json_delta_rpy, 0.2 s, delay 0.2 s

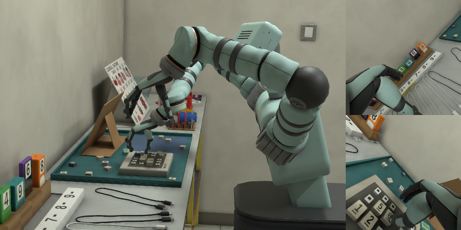R 540 -184 71, 10 0 -100, 99 1 10, 39, tips 14 12 105, 17 63 105, 4 64 105. L 441 349 315, 0 0 -100, -100 0 0, 81, tips 13 10 103, 18 -89 104, 3 -90 105. Base. Camera 278 1694 616, 8 -97 -22, -100 -9 3

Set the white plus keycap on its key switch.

{"right": {"position": {"x": -20.8, "y": -40.3, "z": 0.2}, "rotation": {"roll": -0.2, "pitch": 0.9, "yaw": -18.0}, "grip": 0.45, "thumb": {"thumb_x": -0.8, "thumb_y": 1.5, "thumb_z": 0.3}}}
